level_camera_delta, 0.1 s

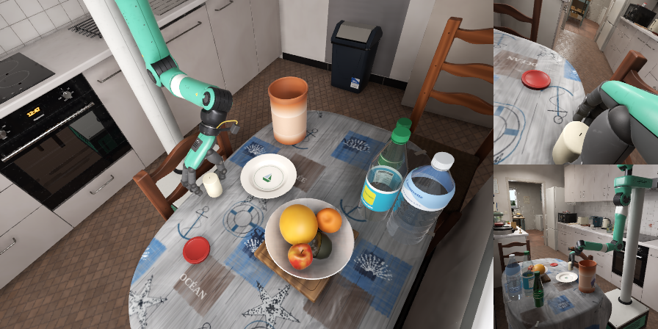R -228 694 537, 10 98 -15, -83 0 -55, 70, tips 21 14 153, 30 104 155, 6 104 155. Camera 748, -12 75 65, 99 15 0

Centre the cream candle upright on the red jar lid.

R500500500500500500481t500510500i500489500m500488500
